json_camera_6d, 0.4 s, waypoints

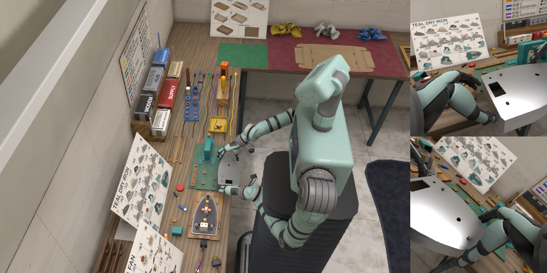R 121 115 1846, -8 76 64, -100 -8 -3, 81, tips 13 -10 103, 20 88 105, 5 90 105. L 114 255 1732, -8 10 99, 100 2 8, 64, tips 12 -1 104, 20 -77 105, 5 -78 105. Base. Camera 1487, -1 -67 -74
{"right": {"position": [0.121, 0.115, 1.846], "rotation": [-0.030, 0.640, -0.768, -0.996, -0.081, -0.029], "gripper": 0.081, "thumb": [0.013, -0.010, 0.103], "index": [0.020, 0.088, 0.105], "middle": [0.005, 0.090, 0.105]}, "left": {"position": [0.114, 0.255, 1.732], "rotation": [0.013, -0.994, 0.106, 0.996, 0.022, 0.081], "gripper": 0.064, "thumb": [0.012, -0.001, 0.104], "index": [0.020, -0.077, 0.105], "middle": [0.005, -0.078, 0.105]}, "base": [0.000, 0.000, 0.000]}

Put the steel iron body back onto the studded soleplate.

{"right": {"position": [0.121, 0.115, 1.847], "rotation": [-0.030, 0.640, -0.767, -0.996, -0.081, -0.029], "gripper": 0.073, "thumb": [0.012, -0.003, 0.104], "index": [0.020, 0.086, 0.105], "middle": [0.005, 0.081, 0.105]}, "left": {"position": [0.114, 0.255, 1.732], "rotation": [0.013, -0.994, 0.106, 0.997, 0.022, 0.081], "gripper": 0.064, "thumb": [0.013, 0.000, 0.104], "index": [0.020, -0.077, 0.105], "middle": [0.005, -0.078, 0.105]}, "base": [0.000, 0.000, 0.000]}
